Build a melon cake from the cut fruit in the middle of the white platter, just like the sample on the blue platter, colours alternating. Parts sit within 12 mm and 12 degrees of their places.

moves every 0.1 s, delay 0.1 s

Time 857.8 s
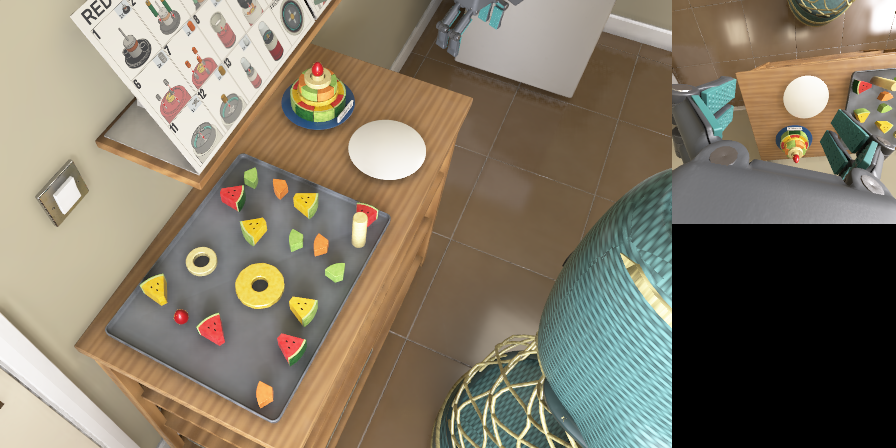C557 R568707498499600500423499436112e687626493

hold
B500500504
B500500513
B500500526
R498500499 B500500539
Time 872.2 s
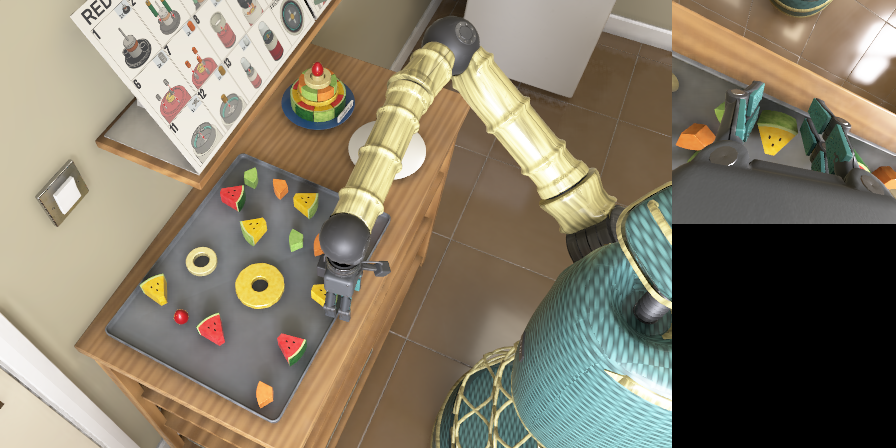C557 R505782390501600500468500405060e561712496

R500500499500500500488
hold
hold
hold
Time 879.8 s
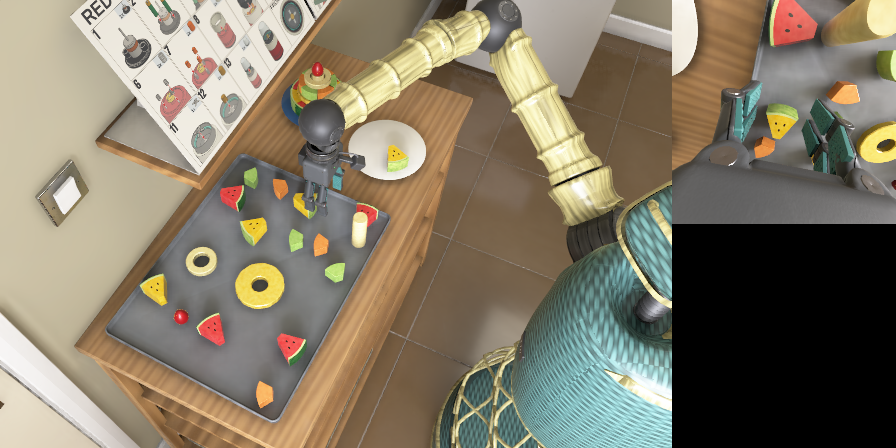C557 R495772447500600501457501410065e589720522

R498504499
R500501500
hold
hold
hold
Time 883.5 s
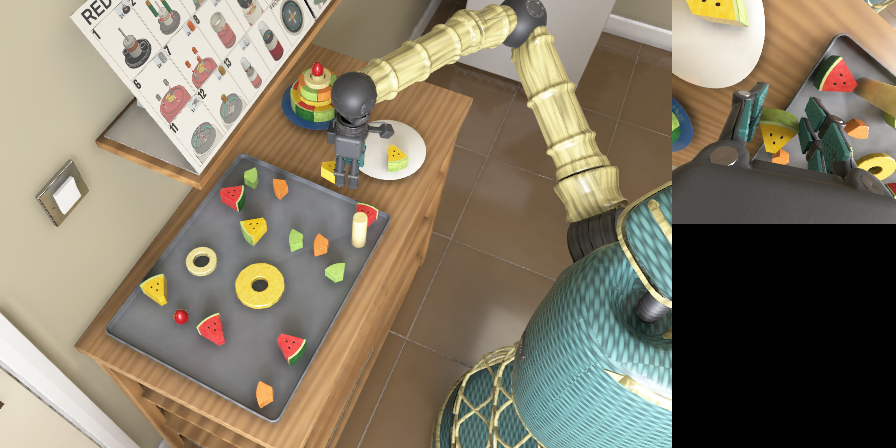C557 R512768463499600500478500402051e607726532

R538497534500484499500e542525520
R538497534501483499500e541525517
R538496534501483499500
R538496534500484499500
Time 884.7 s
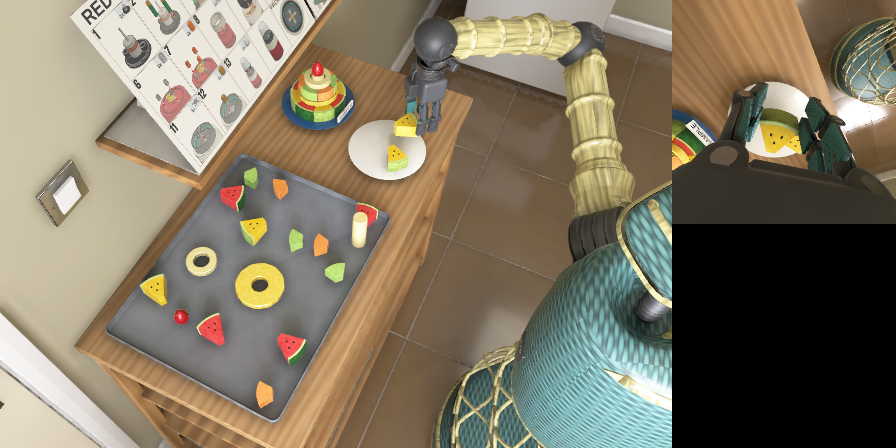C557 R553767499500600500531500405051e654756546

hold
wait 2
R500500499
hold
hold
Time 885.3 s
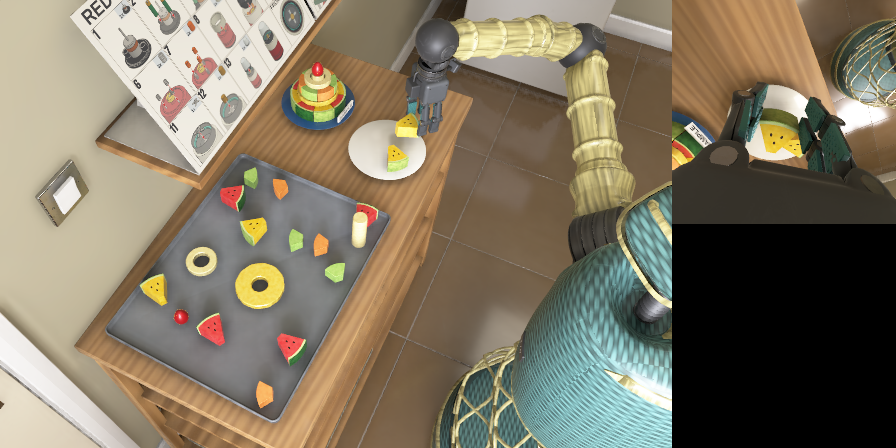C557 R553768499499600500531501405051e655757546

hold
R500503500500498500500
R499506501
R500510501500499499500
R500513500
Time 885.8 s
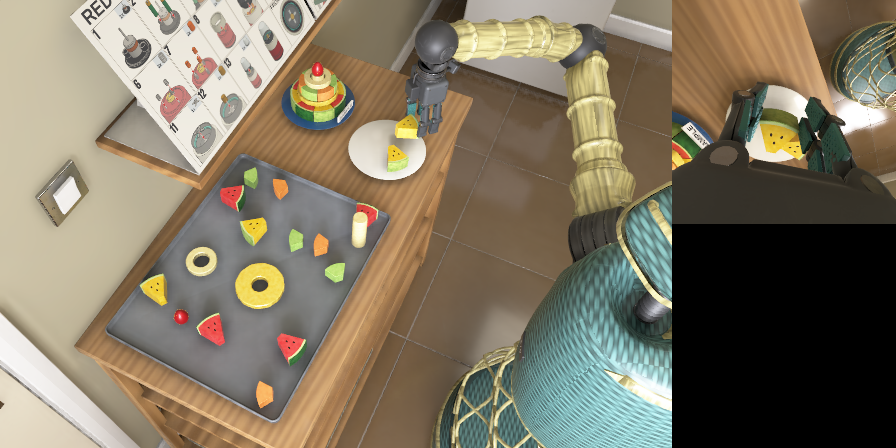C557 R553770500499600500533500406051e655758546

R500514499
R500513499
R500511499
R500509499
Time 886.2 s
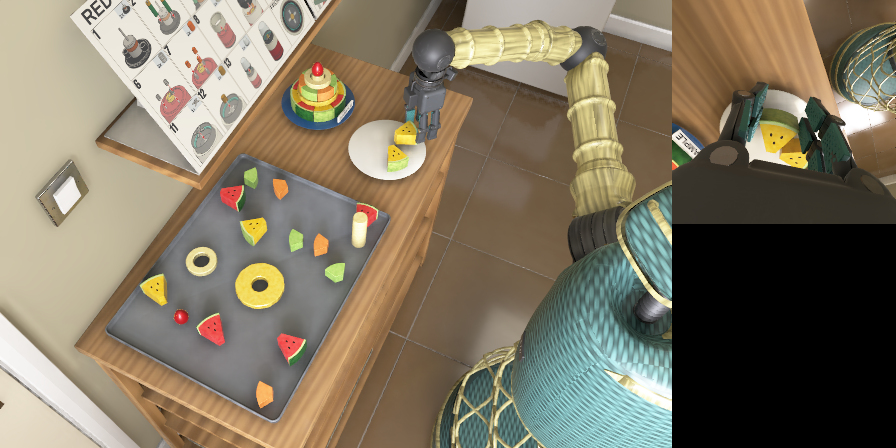C557 R553776500500600500533500406051e656760546

R500507499
R500504500
R500502500
hold
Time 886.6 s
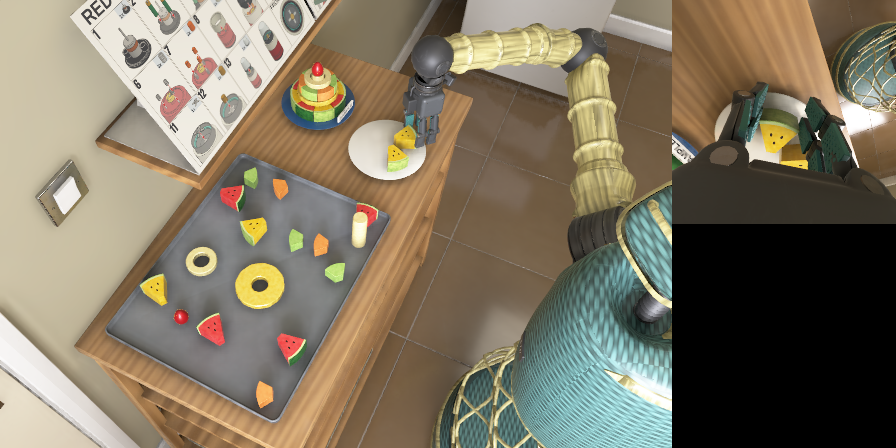C557 R553779500500600500533500406051e657761546

R500500499
hold
R500500499499500500540
R500500499499500500540
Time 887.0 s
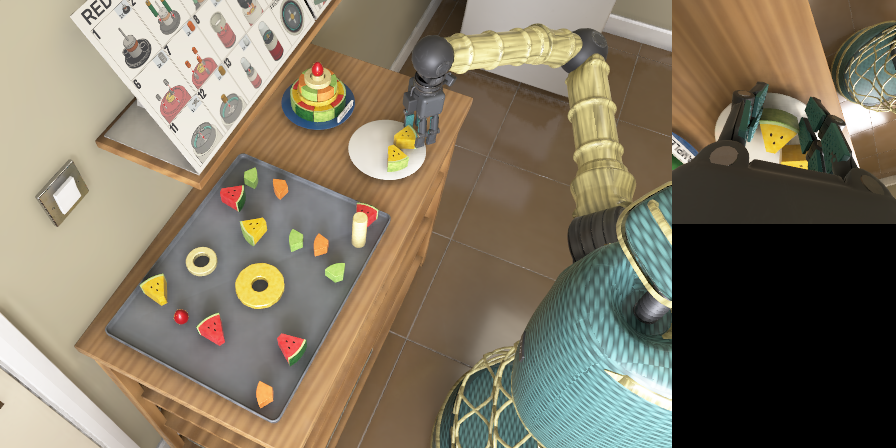C557 R553779500500600500533500406052e657761546

R500500499500500500540
R500499499501500500519
hold
hold
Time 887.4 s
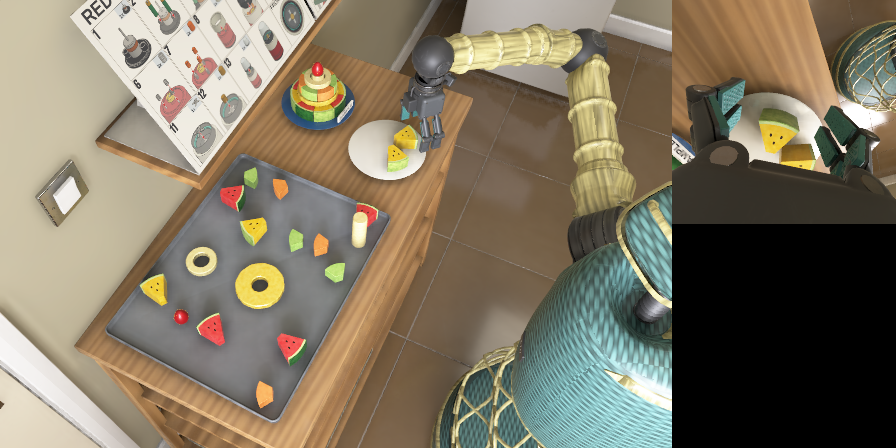C557 R553779500500600500533500406098e658761546

hold
R500496500
R500490499
R499482498
R497476496499500499500
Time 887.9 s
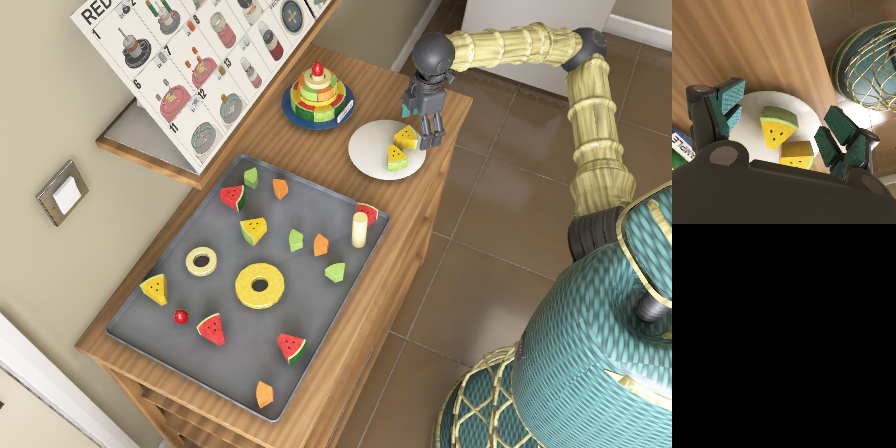C557 R553777500500600500533500406098e657761546

R491476491499499499500
R483480484e476480498
R474487476e468477497
R467494469500499500500
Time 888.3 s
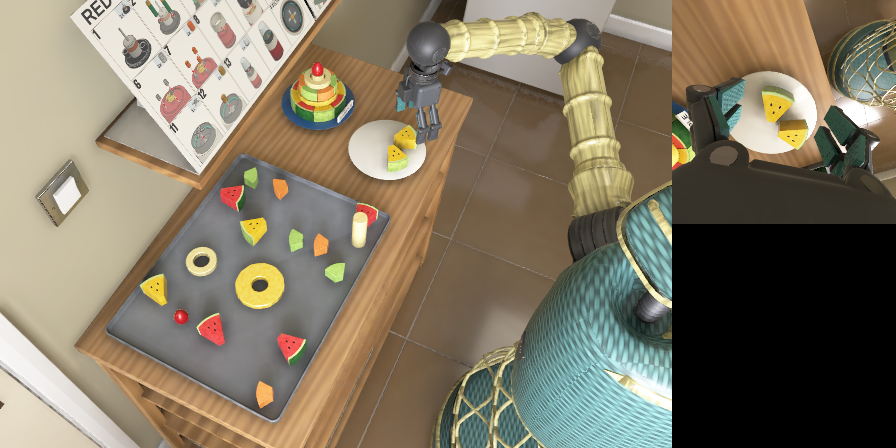C557 R548767495501600499534499406098e650754546

R463500465500498500500
R462503463500498501500
R461505463500497501500
R461506462500497501500e454479486
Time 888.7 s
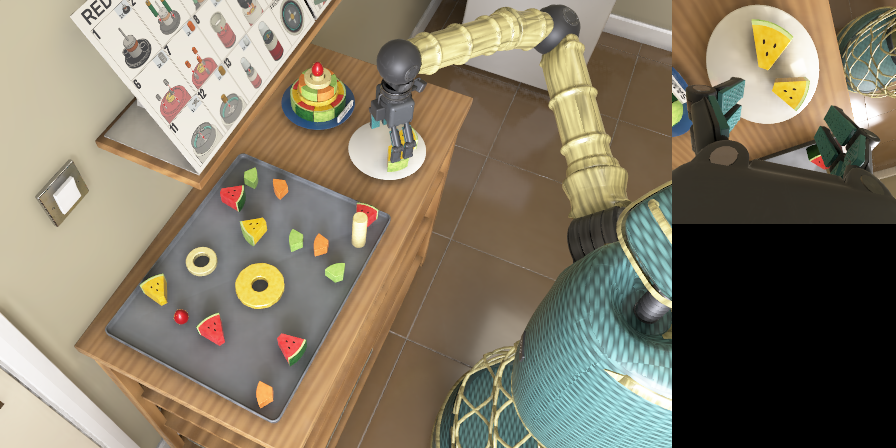C557 R531767480501600499537499407098e633741543

R460506462500497501500e453481484
R460506463500497501500e454482482
R460505464500496501500e454483480
R459505464500496501500e454485478
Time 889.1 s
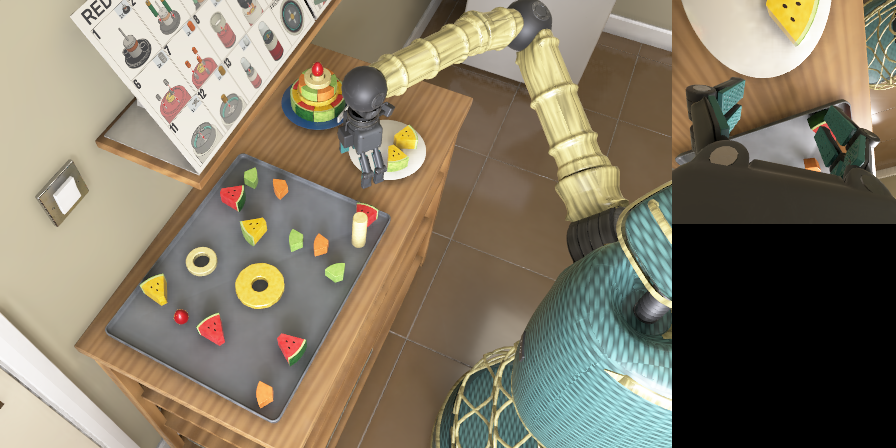C557 R514770464501600500541499409098e612732536

R458505466499496501500e456487477
R457506467499495501500e456490475
R456506468500495501500e455492473
R455506469500496501500e456494472
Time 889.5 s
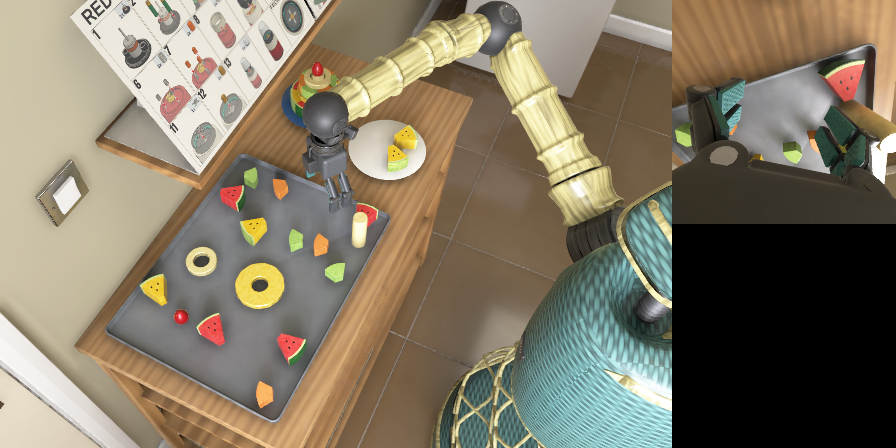C557 R495773450501600499547499412098e592726526

R454505471500497501500e458495471
R453506474500497501500e460498470
R452506477500497501500e462500469
R452506480500497501500e463502469
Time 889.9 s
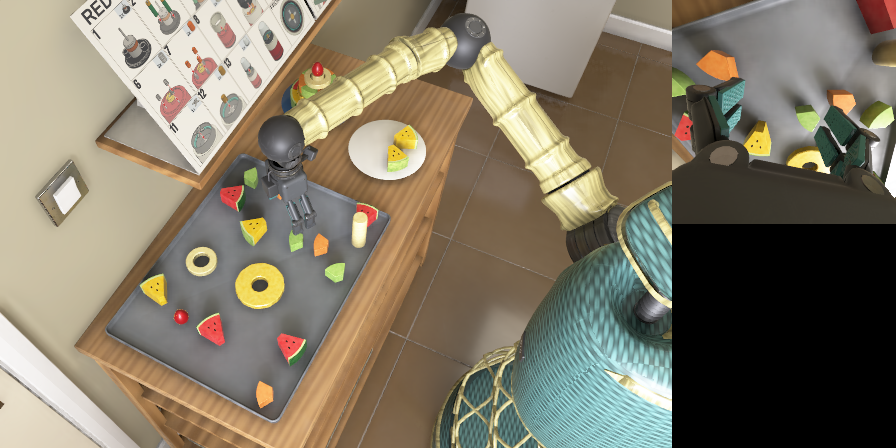C557 R475775438502600499552499414098e572724514

R456505482e467503471
R460504485500499502500e472503473
R467504488500498502500e478502477
R475503491e483502482
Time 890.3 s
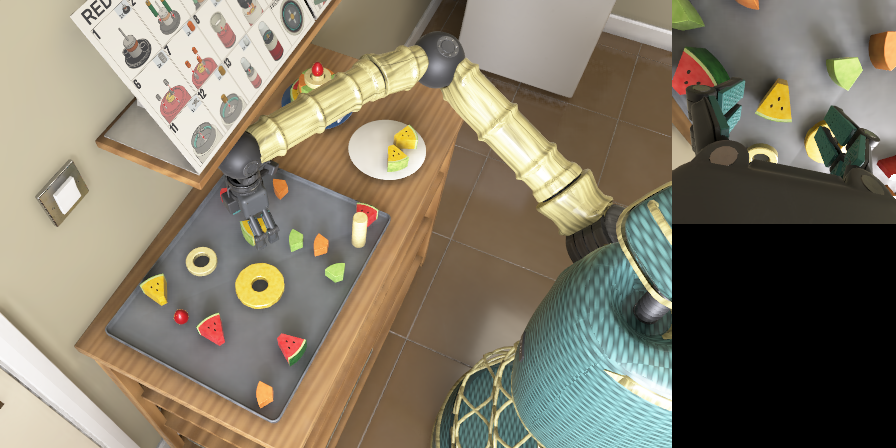C557 R456777431501600499554499416098e557725501

R483501494e488502488
R490501497
R495501499
hold
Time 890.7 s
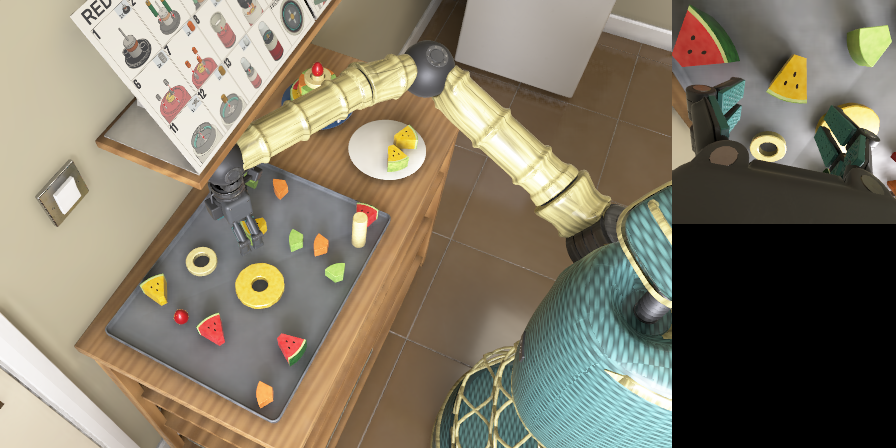C557 R449778429501600499555499417098e551726495

hold
hold
hold
R500501500500500500467
R500504500
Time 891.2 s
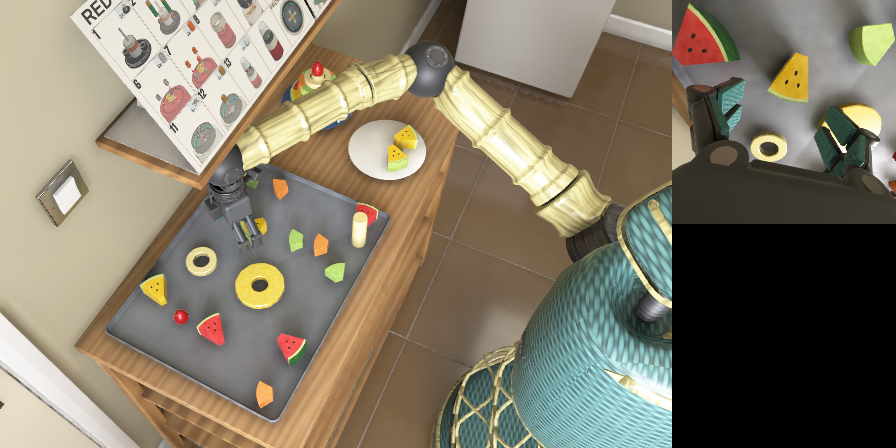C557 R449778429500600499555499417098e551726495

R500508500
R500510500501500500500
R500510500
R500509499
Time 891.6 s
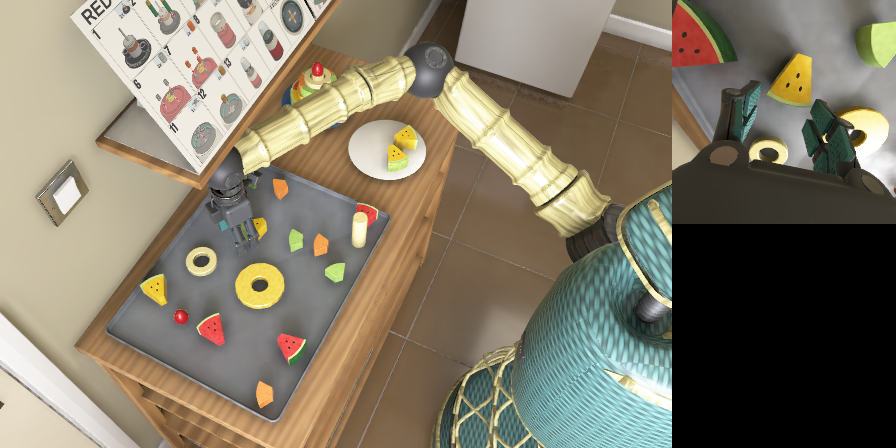C557 R449782429500600500555500417065e550727495

R500508499
R500505500
R500502500
hold
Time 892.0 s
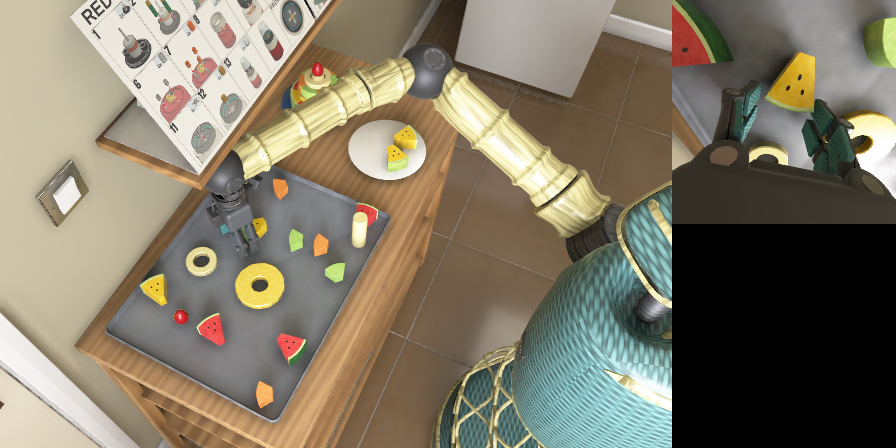C557 R449785429500600500555500416065e550728495

hold
R500500500500500500483
hold
hold
hold
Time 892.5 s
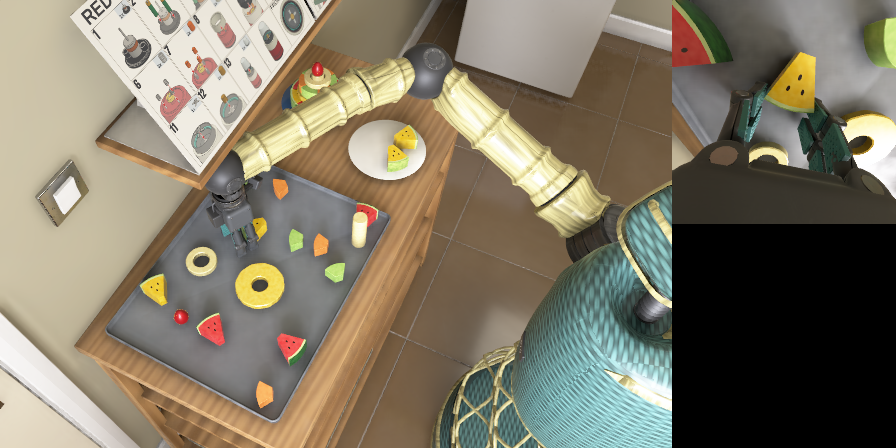C557 R449785429500600500555500417051e550728495

R501497500
R501493500e500500500
R505488502500500500496e505498504
R513485507e511494510
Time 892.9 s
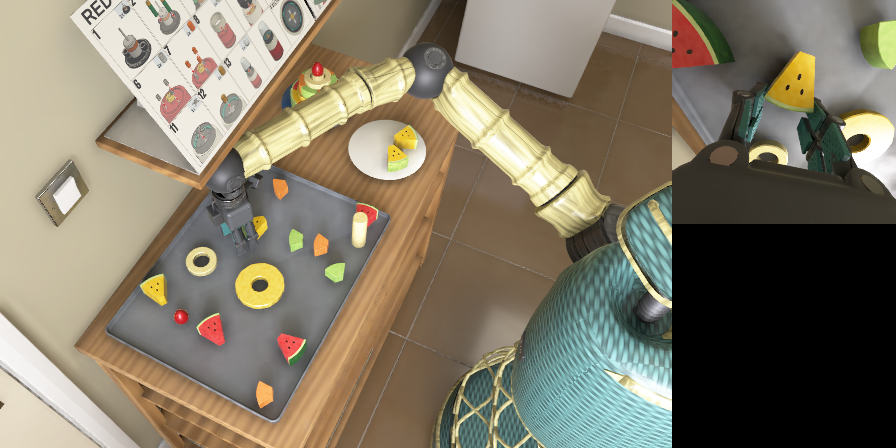C557 R449783429500600500555500417051e550728495

R523484513500501500500e519493518
R532487517500502500500e526494525
R538491520500503499500e531496529
R542491522500503499500e534496530
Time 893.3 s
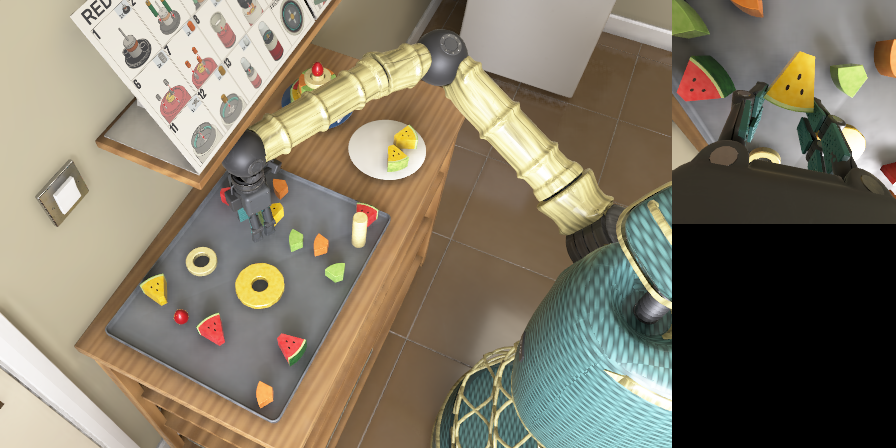C557 R461777435499600500553501415051e558725502

R544491525500504499500e537497531
R545490528500505499500e540499532
R545490532500505499500e542502532
R543489535500505499500e543504530
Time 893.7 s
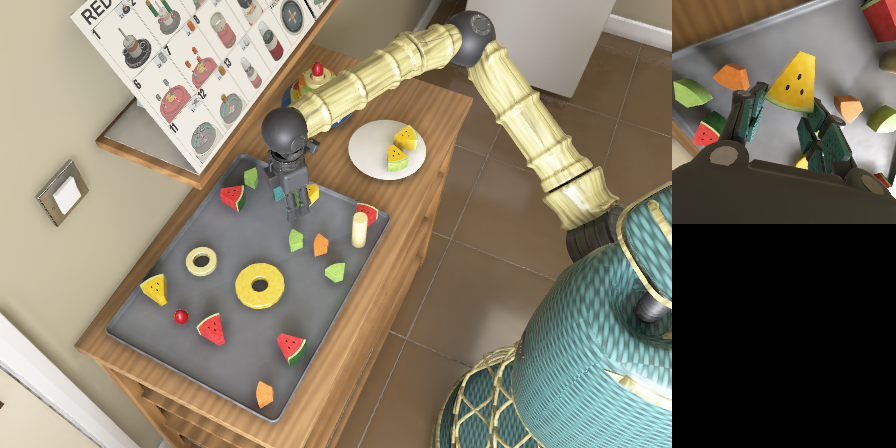C557 R480773446499600500548500412051e575724516

R540489538500506499500e544506528
R537489541500506499500e544507526
R534490543500506499500e542510524
R532491544500505499500e541512522
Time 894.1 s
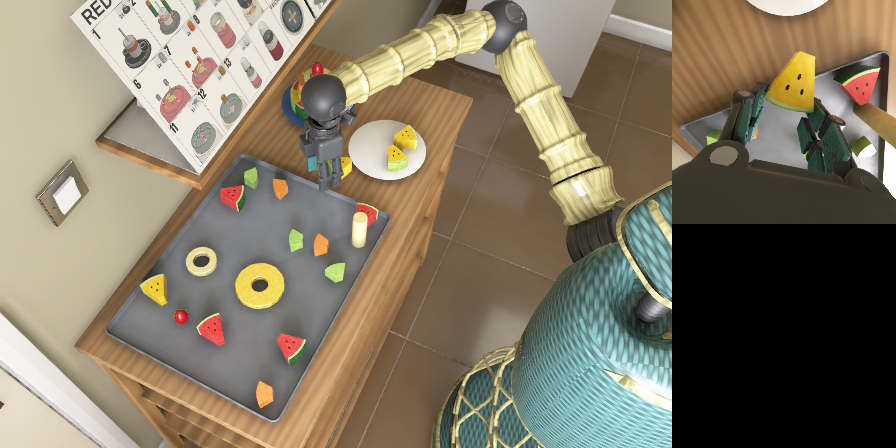C557 R497769463499600500540500408051e595727528

R530493544501505499500e539513519
R527496541501504499500e535513516
R522502535501503499500e529513513
R516508526500503499500e522513510
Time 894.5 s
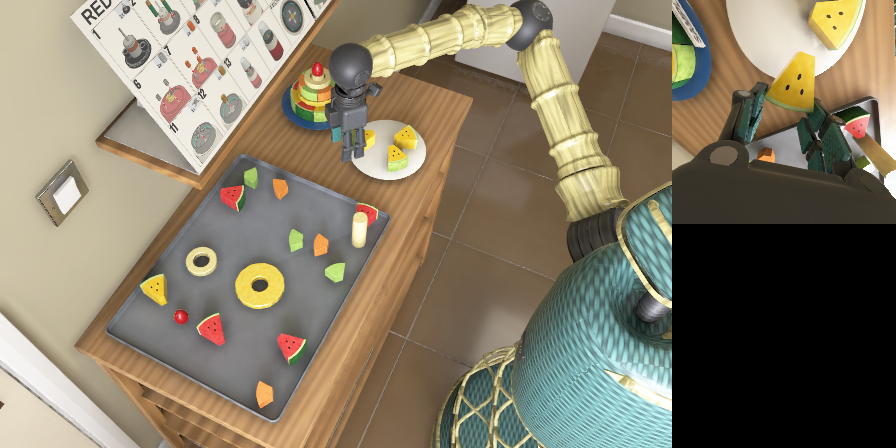C557 R510767481499600500534500406051e613732536

R510510516
R505509508
R502506502
R500503500501501500500
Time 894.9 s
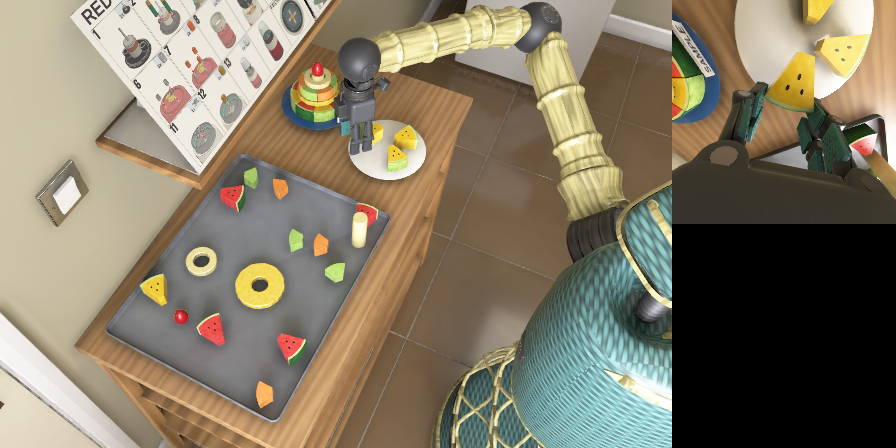C557 R514771487500600499532500405051e620737540

hold
hold
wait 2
R500502498
R500505497500499500500
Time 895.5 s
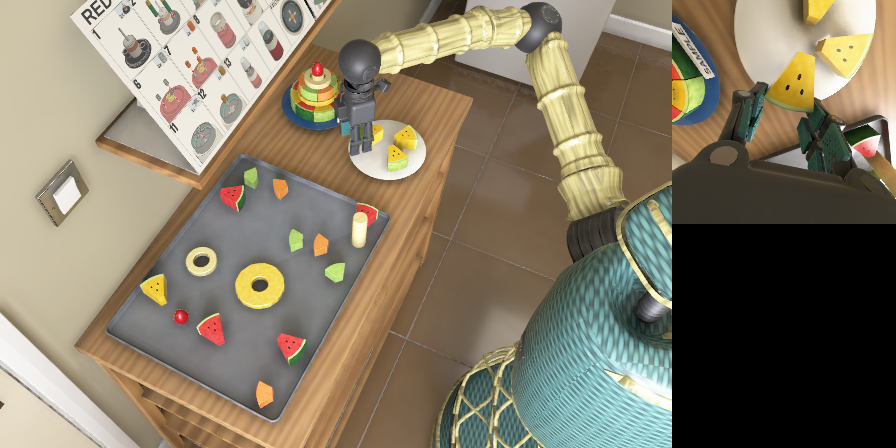C557 R514771487500600500531500405051e620737540

R500509498
R500511499
R500512499
R500511499
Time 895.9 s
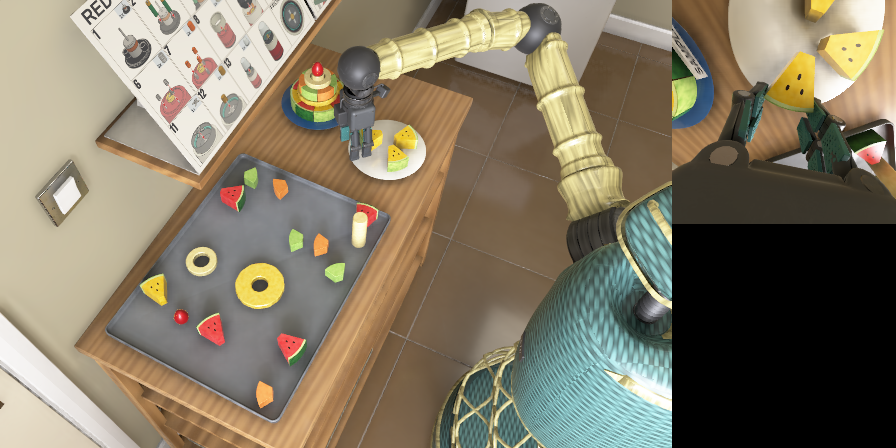C557 R514776486500600500532500405051e620738540

R500511499
R500510499
R500509500
R500508500
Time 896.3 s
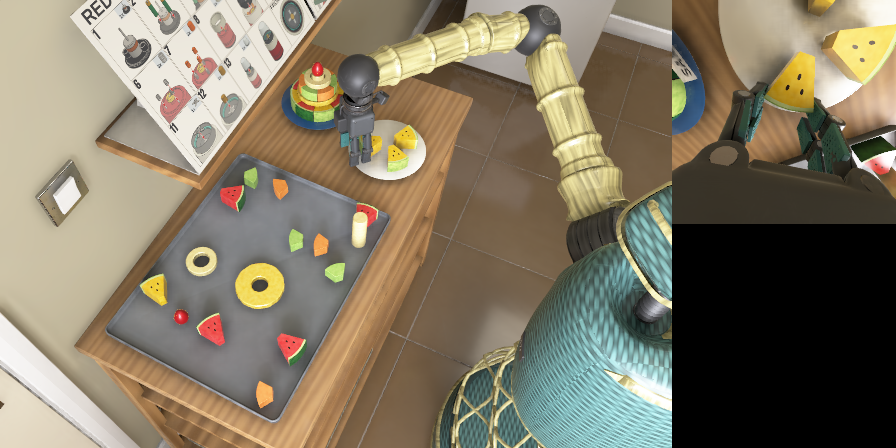C557 R514781486500600500532500405051e621740540

R500506499
R500503499500500499500e498504501
R500501499
hold
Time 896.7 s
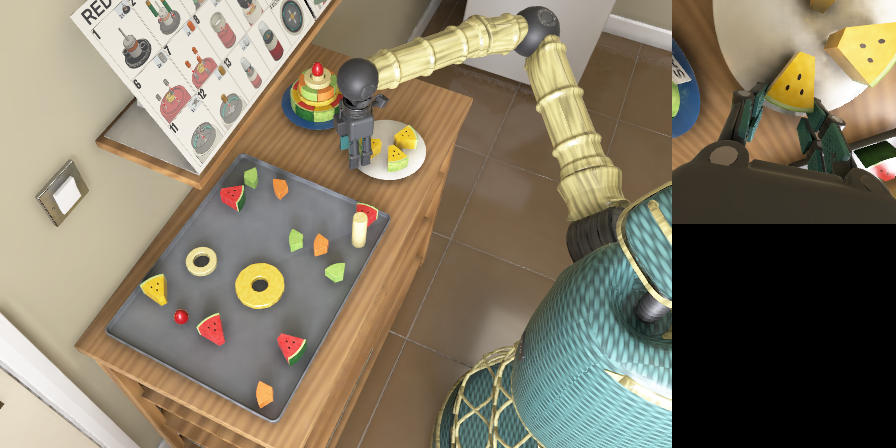C557 R514783486500600500532500405051e620741541

hold
R500499500
hold
hold
hold
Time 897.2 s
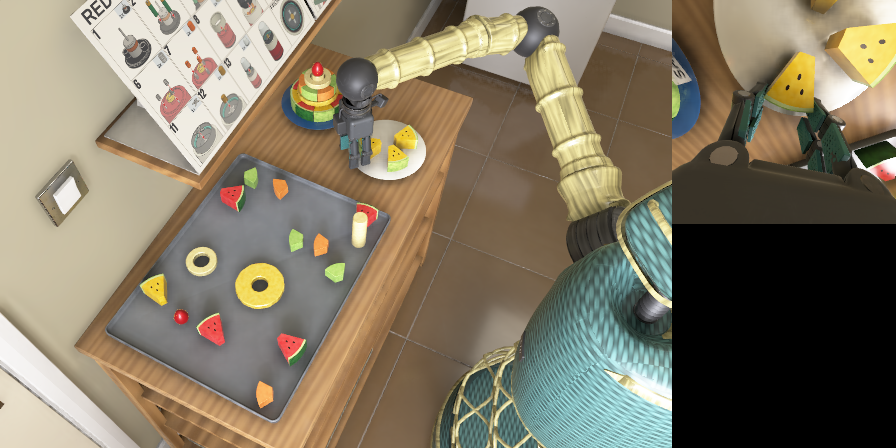C557 R514783487501600500532500405051e620741541

R500500499500500500540
R500500499500500500540
R500500499500500500540
R500499499500500500521
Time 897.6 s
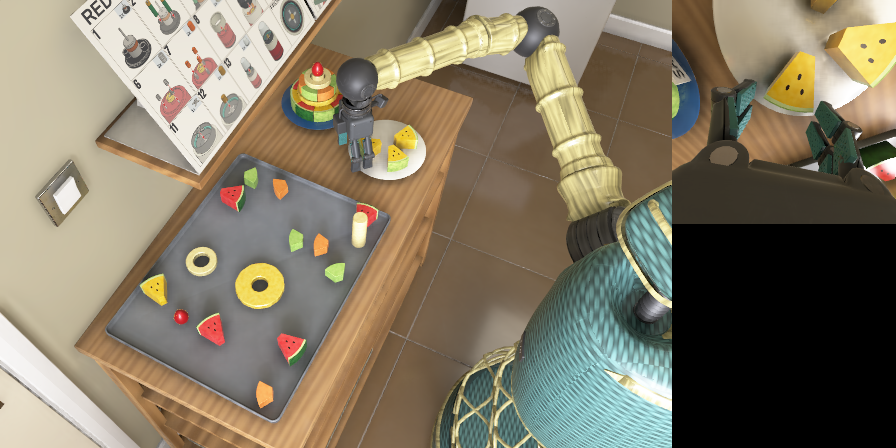C557 R514783487501600500532500405089e620741541

hold
hold
hold
R500497499
R500493499
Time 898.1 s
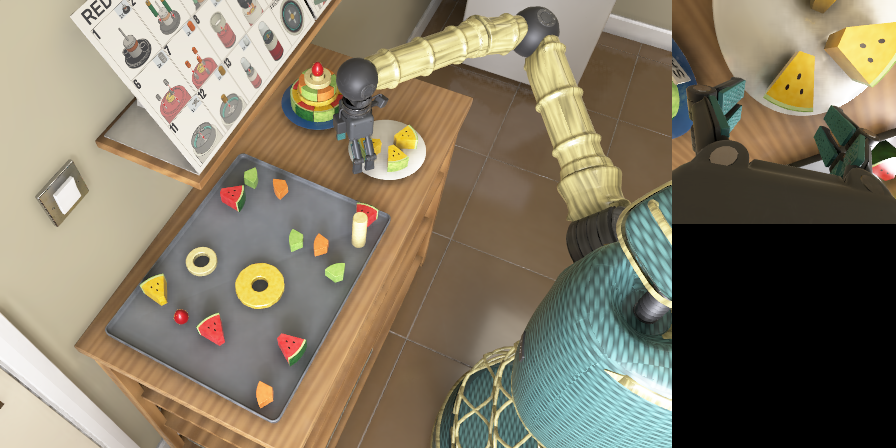C557 R514783486501600500532500405098e620741541

R500484499
R500475499500500501500
R498471494
R496473488500501500500
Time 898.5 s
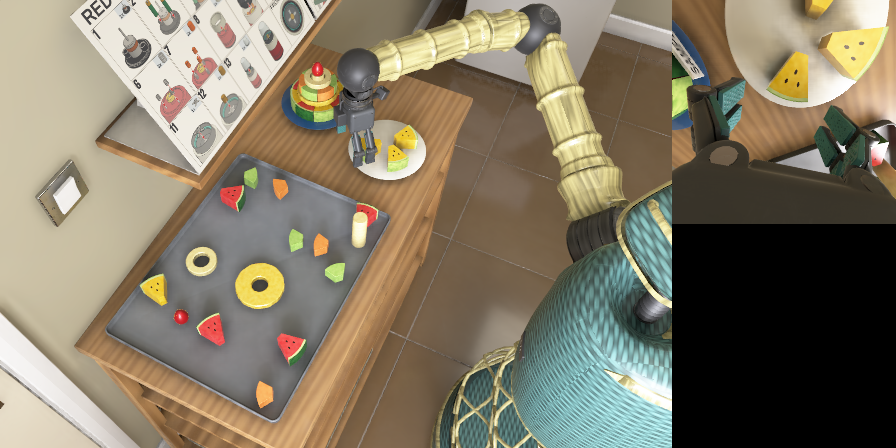C557 R514775486500600500532500405098e620739540

R491479477500503500500e482486491
R487486466500504500500e475485488
R483494458501505500500e469482484
R481499451501506500500e465481481
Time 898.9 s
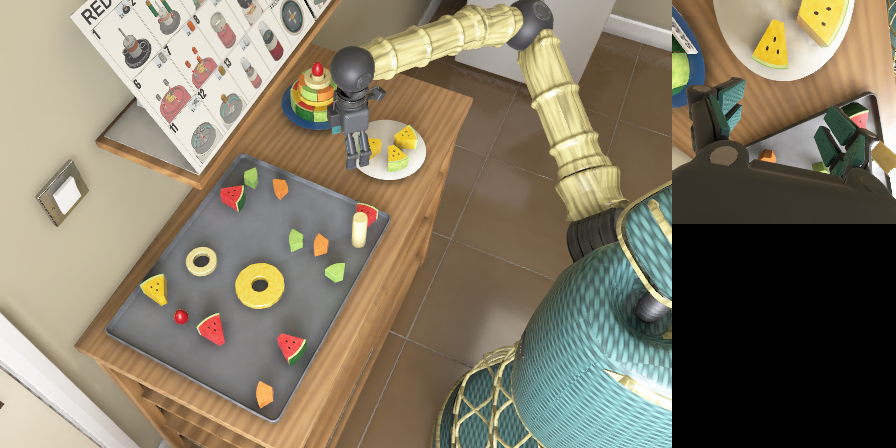C557 R509767475500600500528500404098e613732536

R480503449500507500500e464482480
R480504449499508500500e464483478
R480504449499509501500e465483476
R480504448500511501500e464483473
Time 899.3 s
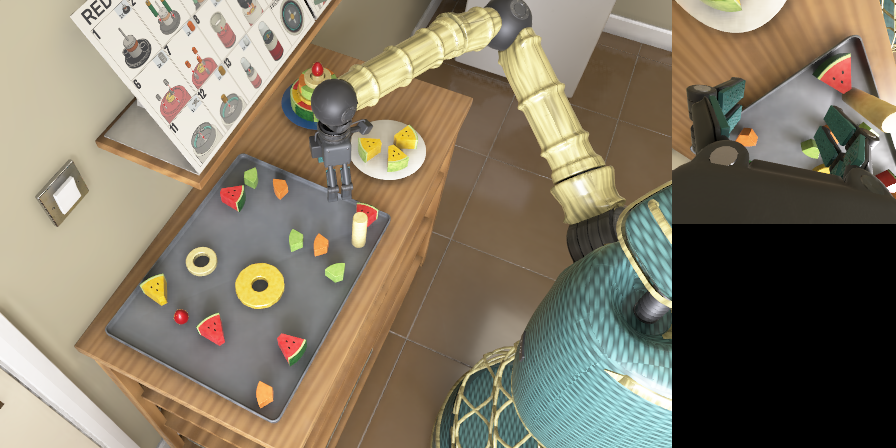C557 R500768453500600500517500401098e597724528

R480504448500512500500e463484471
R479505449500513500500e464485469
R479505450499514501500e466486468
R479504449499516501500e467487466
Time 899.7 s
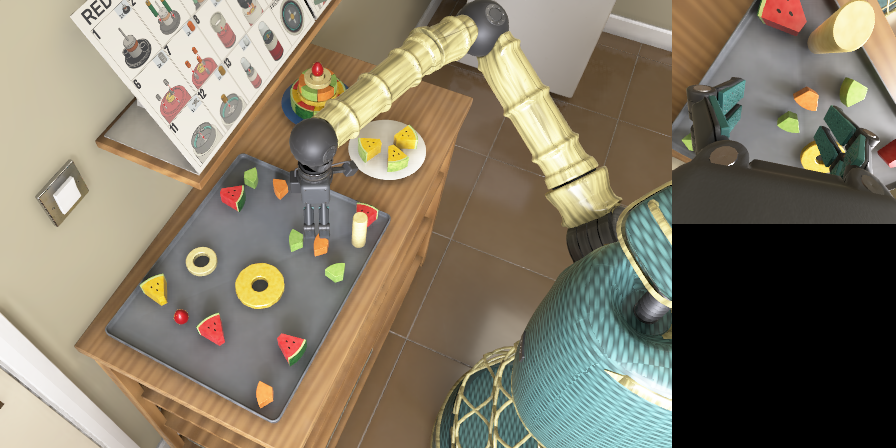C557 R490770431500600501498501400098e580716515

R477504449500517501500e467487463
R476505450500518501500e467488460
R474504452499519501500e469489459
R472504454499519501500e470491458
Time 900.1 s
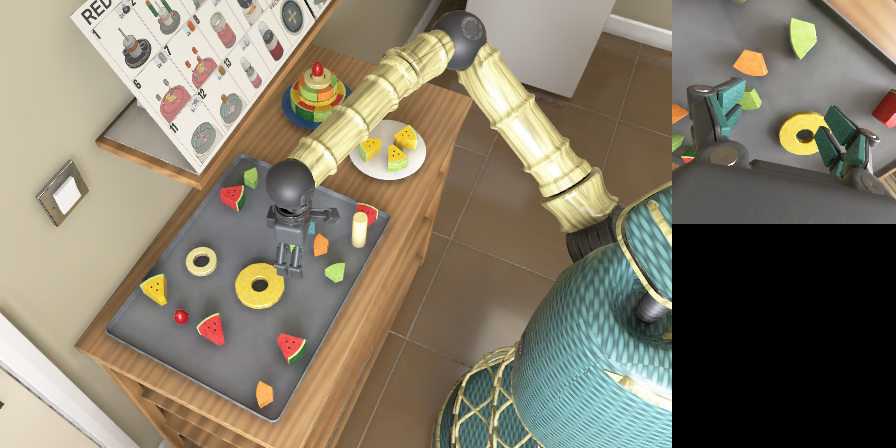C557 R480772409500600500472500404098e565710499

R468505456500519501500e470494456
R465505457500518501500e470497454
R460504463500517501500e471501455
R456504469500517501500e472504456
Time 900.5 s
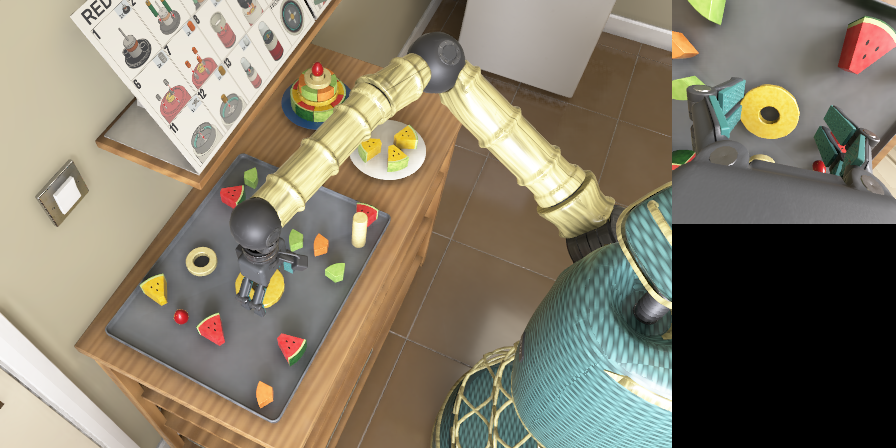C557 R465774390501600500447501415098e551707479

R452505479499516501500e475508460
R450505489499514502500e478511465
R449503502500512502500e480515471
R449502513500511501500e482516475
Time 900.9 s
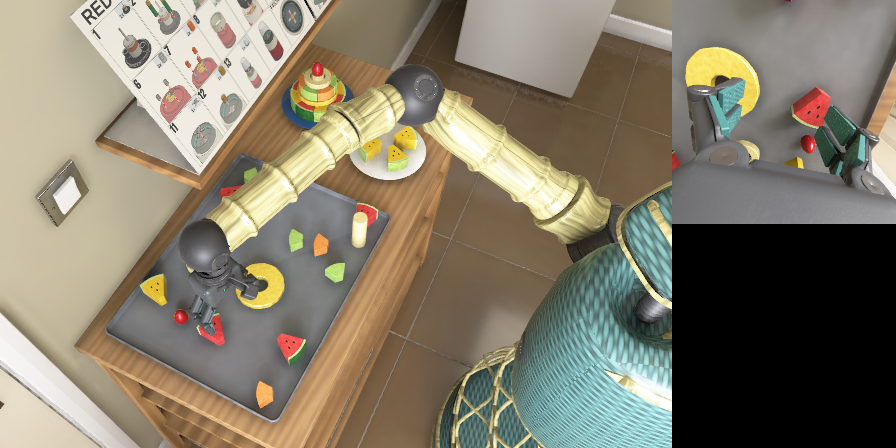C557 R444776383501600500429500429098e539711461

R451502519500510501500e484517478
R454502520500510502500e485518480
R458501520500508502500e484519479
R459501520501507501500e485520474
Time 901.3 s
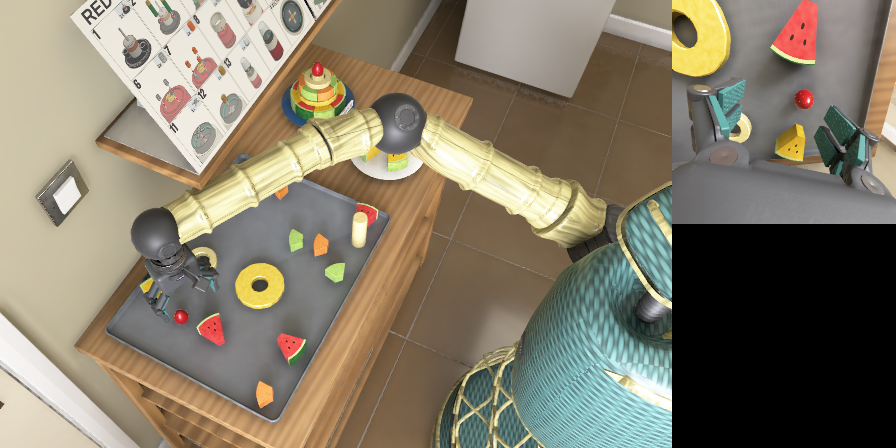C557 R424777390500600499419500441098e531719451

R464501517501506501500e486519473
R470502513501504501500
R479501511501503501500
R487500508
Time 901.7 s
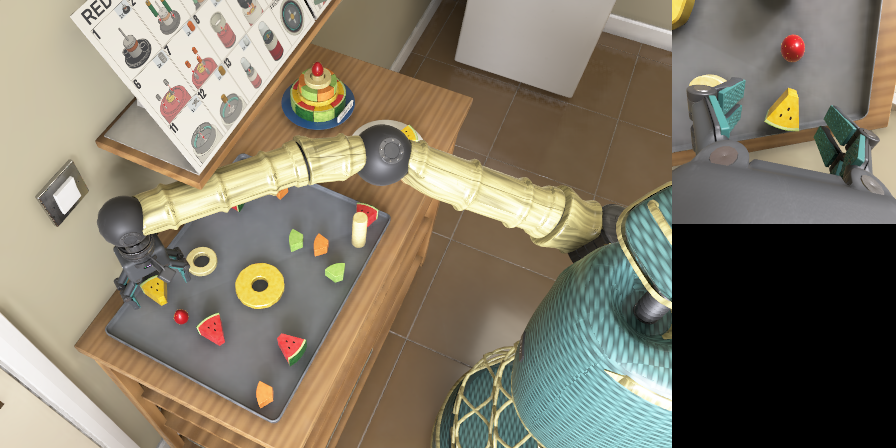C557 R410778397501600499415500447098e524728439

R494499505
R498499502500500501500
hold
R500500501
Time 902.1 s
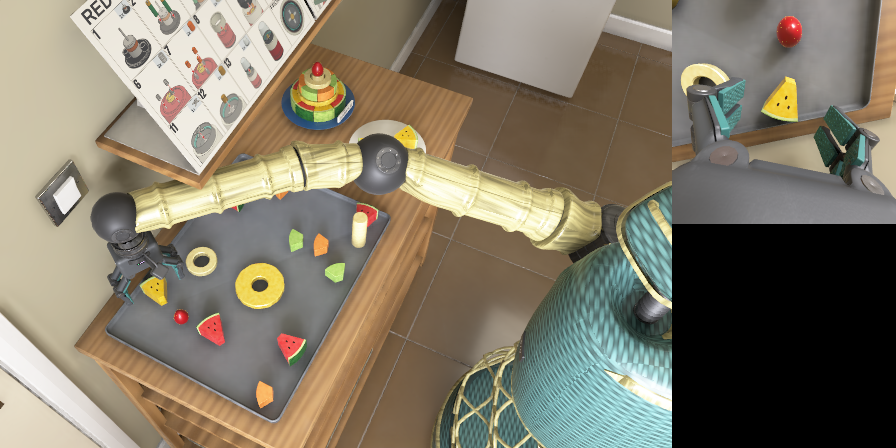C557 R408778398500600500415500448098e523730435

hold
hold
R501502500500501500467
R501505500
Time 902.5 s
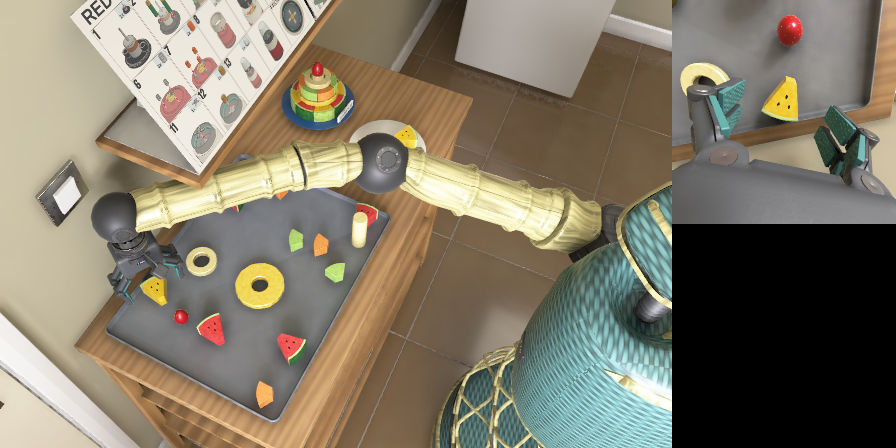C557 R408778399500600500415500448098e523730435

R501508501
R500510501
R500508501501500500500
R500506500
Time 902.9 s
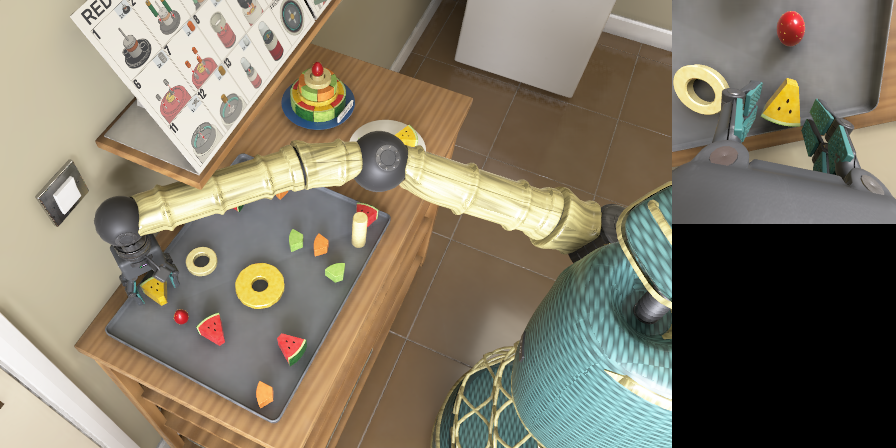C557 R408781399500600500414500449065e523730437

hold
hold
hold
R501500500500500500483
hold
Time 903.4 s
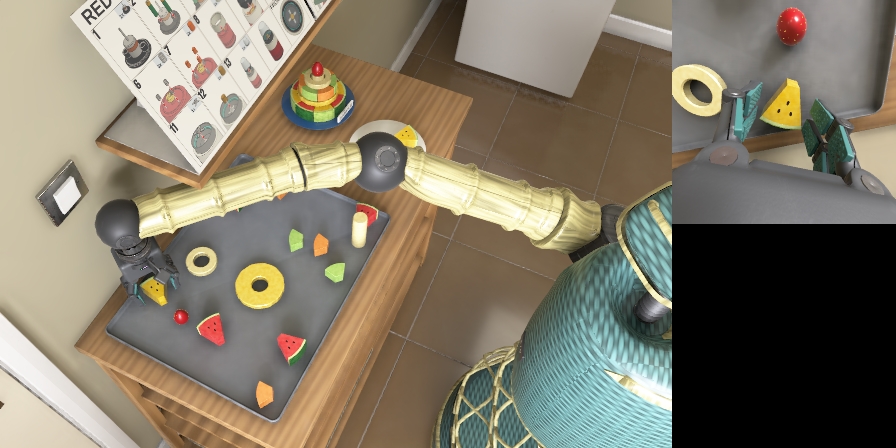C557 R408782399500600501414500449065e523731437

hold
hold
R500497499
R500493499
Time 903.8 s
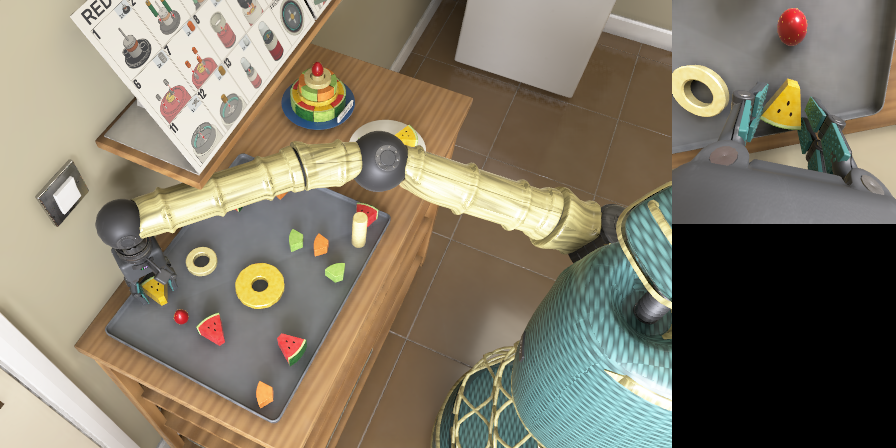C557 R408783399500600501414500449051e523731437

R500488500499500501500
R501486501499500504500
R502487503499500508500e510485525
R503490504499500512500
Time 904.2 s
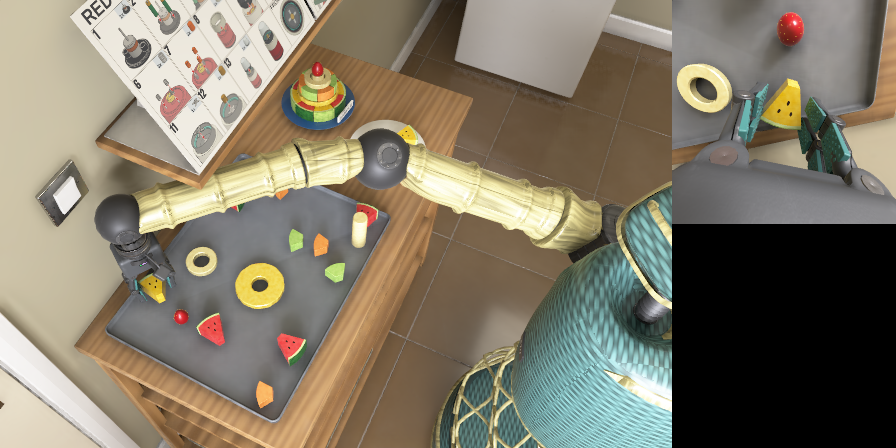C557 R408778399497600500414498449051e524728438

R504493505498500515500
R505495505497500518500
R506496506497500518500
R507496507498500516500e522484537
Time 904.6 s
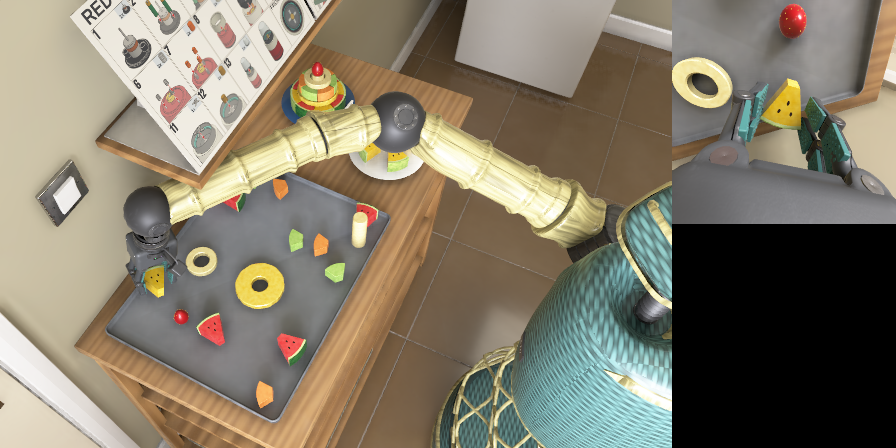C557 R410775401476597499417478449051e532718455

R509496509498500513500
R513496512498501510500
R521495520498501508500
R532497529499501506500e532486543
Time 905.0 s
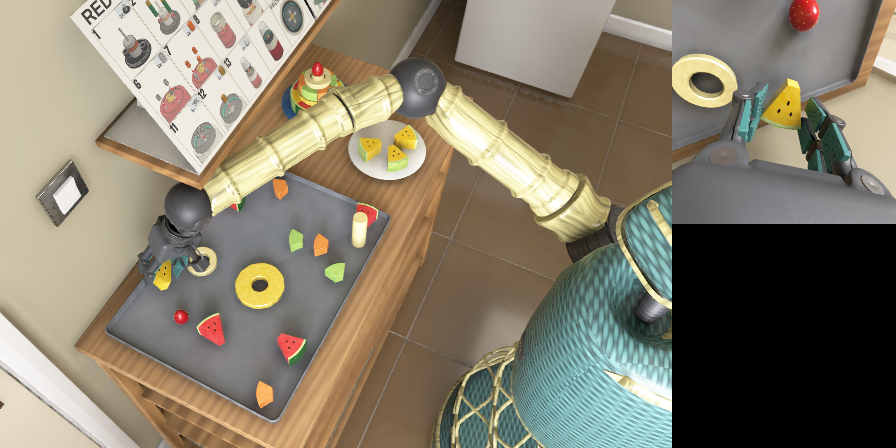C557 R414774405456590497423461450051e542712469

R539496536499501505500e537488548
R541496538499501502500e538491545
R541497537499501498500
R541497537499501495500
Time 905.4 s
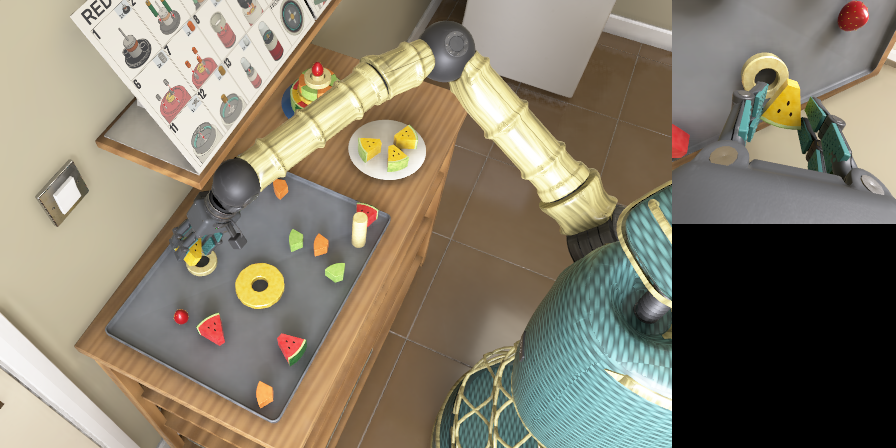C557 R430772419449586496426453452051e558706488

R542497538500502493500e533499533
R542497538500502491500e532502531
R541497538500502491500e532502529
R542497538500503491500e533502528
